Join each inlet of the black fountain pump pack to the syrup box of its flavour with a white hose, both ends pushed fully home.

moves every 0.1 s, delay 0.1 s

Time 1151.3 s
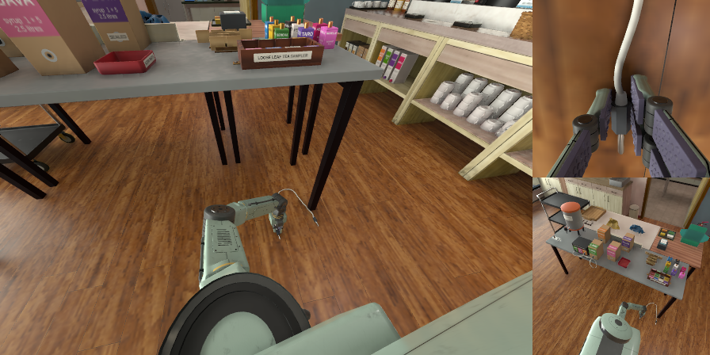C548 R514738366502600493597499524016e462626315

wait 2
R498499499
R498495499
R498488499501498501500
R497482498502496501500
R494476496502492501500e480484500
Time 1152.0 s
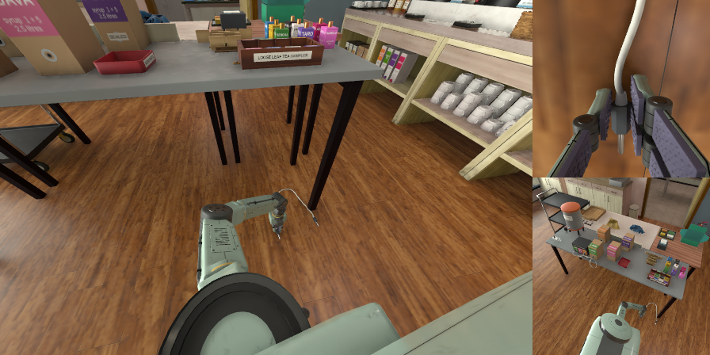C548 R513735366501600494597500526016e460625315

R492472495503489502500
R490470494504486502500
R488470492505484503500
R486470492505483503500
R486470492505482503500
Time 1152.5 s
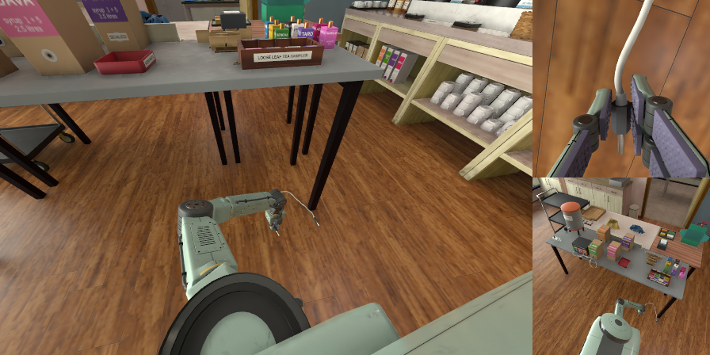C548 R508720362498600502588501548016e447616313

R486470491505481503500
R486470491504482503500e482485493
R486470491503482503500
R485468491502481503500
R486468490501480502500
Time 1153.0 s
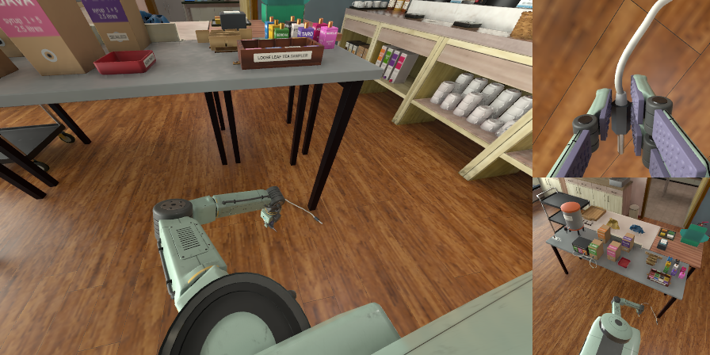C548 R500704357491599508567500574016e436609308

R485468491500481502500
R485469491500481501500
R486469490500481501500
R486469490500481500500e486487490
R486468490500480499500
